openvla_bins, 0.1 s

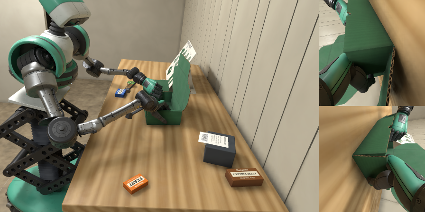R 26 71 1139, 57 69 44, -13 -45 88, 7, tips 15 41 123, 20 63 124, 4 63 125, -12 62 121, -27 62 109. L 18 -52 1353, 80 46 38, -23 -35 91, 0, tips 14 -38 105, 19 -52 109, 6 -45 62, -10 -43 56, -22 -42 51. Base. Camera 589, 9 -89 -44

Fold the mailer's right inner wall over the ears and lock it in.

128 128 128 128 128 128 0 128 128 128 128 129 128 128 128 128 128 128 128 128 128 128 128 128 128 128 128 128 0 128 128 128 128 128 128 128 128 128 128 128 128 128 128 128 128 128 128
